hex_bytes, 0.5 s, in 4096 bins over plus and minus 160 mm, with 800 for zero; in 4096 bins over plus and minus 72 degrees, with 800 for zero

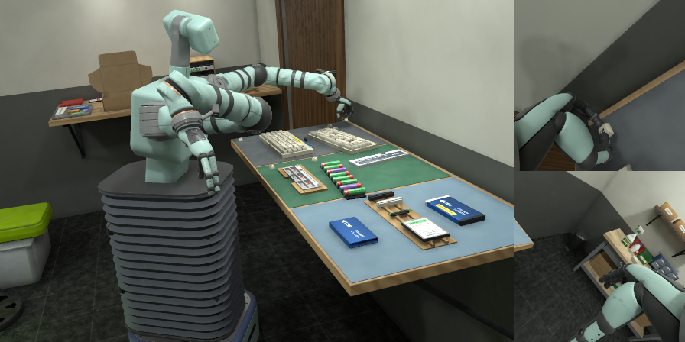R -135 361 934, 0 100 0, 38 0 -93, 81, tips 13 -10 103, 18 89 104, 3 90 105. L 335 556 2053, 0 100 0, -84 0 -54, 5, tips 15 -26 90, 16 -49 92, 5 -37 56. Base. Camera 1413, -3 35 94, 100 9 0

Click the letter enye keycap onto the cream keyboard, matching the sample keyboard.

7FC802802800800800000800800800800800800800800800B45A826C18057F8AFDFFF800800800800800800800800800800800800
